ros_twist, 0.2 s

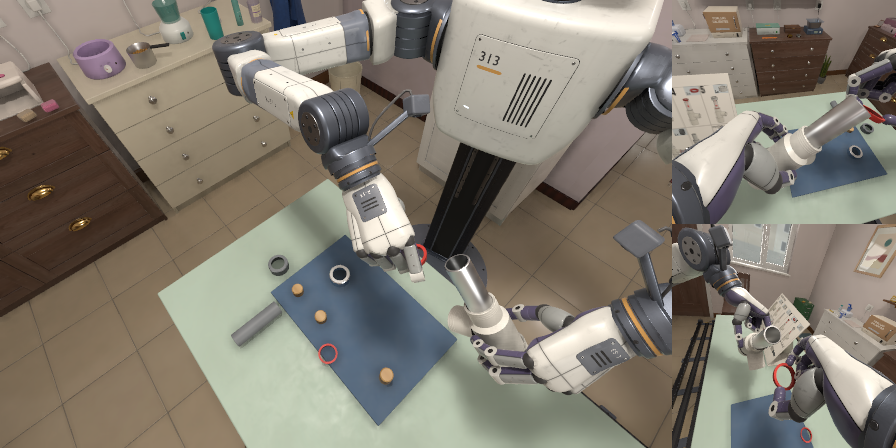R 490 11 1116, -12 45 -88, 75 63 22, 22, tips 17 21 107, 17 72 107, 6 45 65, -10 42 57, -21 41 52. L 502 148 1075, -19 -55 -81, -98 14 14, 44, tips 11 -17 124, 26 -76 126, 5 -78 126, -10 -42 56, -22 -41 51. Base. Camera 720 55 1529, -44 -35 -83, -57 82 -4

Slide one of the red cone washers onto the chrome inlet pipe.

right_twist: {linear: {x: 0.026, y: 0.007, z: 0.142}, angular: {x: 0.27, y: 0.09, z: 0.04}}
right_gripper: {position: 0.007}
right_thumb: {thumb_x: 0.000, thumb_y: 0.000, thumb_z: 0.000}
right_index: {index_x: 0.000, index_y: 0.000, index_z: 0.000}
right_middle: {middle_x: 0.000, middle_y: 0.000, middle_z: 0.000}
right_ring: {ring_x: 0.000, ring_y: 0.000, ring_z: 0.000}
right_little: {little_x: 0.000, little_y: 0.000, little_z: 0.000}
left_twist: {linear: {x: 0.000, y: 0.000, z: 0.000}, angular: {x: 0.00, y: 0.00, z: 0.00}}
left_gripper: {position: 0.029}
left_thumb: {thumb_x: 0.000, thumb_y: 0.000, thumb_z: 0.000}
left_index: {index_x: 0.000, index_y: 0.000, index_z: 0.000}
left_middle: {middle_x: 0.000, middle_y: 0.000, middle_z: 0.000}
left_ring: {ring_x: 0.000, ring_y: 0.000, ring_z: 0.000}
left_little: {little_x: 0.000, little_y: 0.000, little_z: 0.000}
cmd_vel: {linear: {x: 0.000, y: 0.000}, angular: {z: 0.00}}
